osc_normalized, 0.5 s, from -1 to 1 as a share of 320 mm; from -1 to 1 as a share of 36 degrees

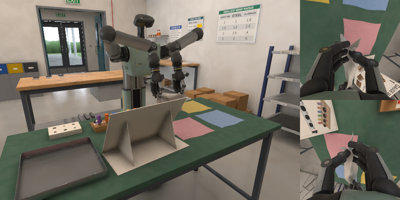R 528 -127 206, 28 1 -96, -96 0 -28, 1, tips 0 -7 143, 23 5 145, 0 12 147, -23 7 146. L 530 56 203, 28 0 -96, 96 -1 28, 0, tips 0 6 143, 23 -9 145, 0 -12 146, -23 -7 145. Base. Camera 1500 -772 537, -82 49 -30, 51 86 0

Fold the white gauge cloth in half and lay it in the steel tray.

[0.085, -0.034, 0.020, 0.000, -0.137, -0.006, 1.00, 0.000, 0.005, 0.001, 0.000, -0.005, -0.003, 0.000, -0.004, -0.002, 0.000, -0.004, 0.000, 0.081, -0.035, 0.018, 0.000, -0.128, 0.000, 1.00, 0.000, 0.000, 0.000, 0.000, 0.000, 0.000, 0.000, 0.000, 0.000, 0.000, 0.000, 0.000, 0.000, 0.000, 0.000]
